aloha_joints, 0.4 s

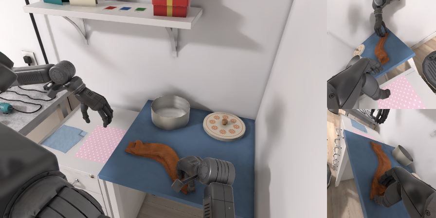R joints 14 57 -3 119 82 -71 -29, 415 -277 17, 6 7 -100, 57 81 9, 36, tips 15 19 124, 21 70 125, 4 70 125, -12 71 121, -27 73 109. L joints 88 55 -76 118 95 -62 -13, 423 117 103, 0 0 -100, -27 96 0, 61, tips 15 -9 124, 21 -85 125, 4 -84 125, -12 -85 122, -27 -87 109. Torso joints 198. Base. Camera -32 -460 681, 69 41 -60, 52 -86 0
[1.529, 0.955, -1.320, 2.065, 1.659, -1.076, -0.225, 0.63, 0.015, -0.009, 0.124, 0.021, -0.085, 0.125, 0.004, -0.084, 0.125, -0.012, -0.085, 0.122, -0.027, -0.087, 0.109, 0.244, 1.002, -0.044, 2.068, 1.433, -1.231, -0.501, 0.37, 0.015, 0.019, 0.124, 0.021, 0.070, 0.125, 0.004, 0.070, 0.125, -0.012, 0.071, 0.121, -0.027, 0.073, 0.109, 0.198, 0.000, 0.000, 0.000]

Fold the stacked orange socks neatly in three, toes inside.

[1.529, 0.954, -1.320, 2.064, 1.660, -1.076, -0.226, 0.63, 0.015, -0.009, 0.124, 0.021, -0.085, 0.125, 0.004, -0.084, 0.125, -0.012, -0.086, 0.122, -0.027, -0.087, 0.109, 0.216, 0.980, -0.021, 2.060, 1.450, -1.196, -0.534, 0.24, 0.015, 0.025, 0.124, 0.021, 0.061, 0.126, 0.004, 0.062, 0.125, -0.012, 0.065, 0.121, -0.027, 0.065, 0.109, 0.198, 0.000, 0.000, 0.000]
